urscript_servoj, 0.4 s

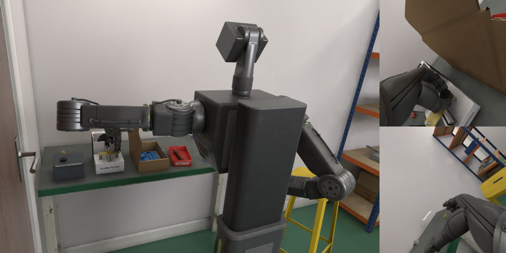R joints -56 16 -7 128 64 43 35, 289 -261 90, 96 28 5, 28 -96 4, 81, tips 13 -10 103, 18 89 104, 3 90 105, -11 90 102, -24 88 86. L joints 96 79 -116 115 62 -38 33, 482 326 100, 0 1 -100, -96 28 0, 18, tips 14 -24 104, 20 -55 105, 5 -55 105, -9 -34 54, -18 -33 49. Torso joints 719. Base. Camera -691 529 653, 85 -40 -34, -40 -91 8
servoj([-0.9827, 0.2735, -0.1238, 2.2303, 1.1086, 0.7568, 0.6069]) # right
rq_move(0) # right
set_thumb([0.013, -0.010, 0.103]) # right
set_index([0.018, 0.089, 0.104]) # right
set_middle([0.003, 0.090, 0.105]) # right
set_ring([-0.011, 0.090, 0.102]) # right
set_little([-0.024, 0.088, 0.086]) # right
servoj([1.6767, 1.3753, -2.0272, 2.0044, 1.0803, -0.6655, 0.5756]) # left
rq_move(198) # left
set_thumb([0.014, -0.024, 0.104]) # left
set_index([0.020, -0.055, 0.105]) # left
set_middle([0.005, -0.055, 0.105]) # left
set_ring([-0.009, -0.034, 0.054]) # left
set_little([-0.018, -0.033, 0.049]) # left
set_torso([0.719])
set_base([0.000, 0.000, 0.0000])

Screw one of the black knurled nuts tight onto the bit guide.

servoj([-0.9824, 0.2729, -0.1240, 2.2305, 1.1087, 0.7563, 0.6059]) # right
servoj([1.5977, 1.2860, -1.9237, 1.6819, 2.0939, -0.7982, -0.9801]) # left
rq_move(250) # left
set_thumb([0.015, -0.048, 0.095]) # left
set_index([0.018, -0.044, 0.101]) # left
set_middle([0.005, -0.043, 0.100]) # left
set_ring([-0.009, -0.034, 0.051]) # left
set_little([-0.017, -0.034, 0.046]) # left
set_base([0.000, 0.000, 0.0001])
